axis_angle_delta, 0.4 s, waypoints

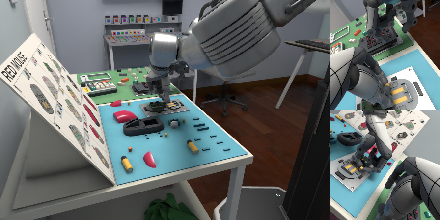R 476 -174 58, 11 12 -99, 85 50 16, 21, tips 15 25 122, 17 77 124, 7 47 81, -11 43 72. L 507 -67 19, -17 1 -98, -45 89 9, 0, tips 18 -39 123, 19 -59 124, 7 -47 74, -11 -44 66. Base. Camera 495 720 363, 1 -90 -44, -100 -1 0

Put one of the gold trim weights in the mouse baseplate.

right position: 0.0 0.0 0.0; gripper: 2.0; thumb: 0.0 0.0 0.0; index: 0.0 0.0 0.0; middle: 0.0 0.0 0.0; ring: -0.1 0.0 0.0
left position: 0.1 -0.1 -0.3; rotation: 0.83 0.51 -0.23 2.1; thumb: 0.0 -0.4 -0.1; index: 0.0 0.3 -0.1; middle: 0.0 0.0 0.0; ring: 0.0 0.0 0.0
